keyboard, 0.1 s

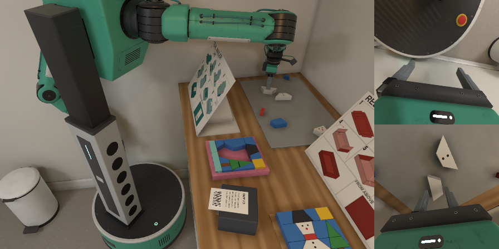R 390 675 1122, 0 100 -1, -37 -1 -93, 42. L -520 1126 1123, 0 100 -1, -99 0 -11, 110. Base. Camera 1593, -3 63 77, 100 5 0

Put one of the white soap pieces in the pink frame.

R> f2
